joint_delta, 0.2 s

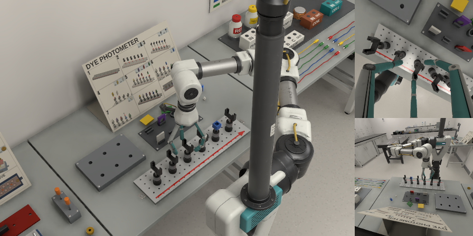R joints 99 50 -86 117 -85 93 -24, 429 -129 109, -1 4 -100, 2 -100 -4, 70, tips 0 -43 199, 35 20 200, -35 20 200. Torso joints 267. Base. Camera -328 556 1406, 51 -43 -75, -65 -76 0

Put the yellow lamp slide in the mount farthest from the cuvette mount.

R500500500500500500500499t500503500i501501500m499501500 B500500500
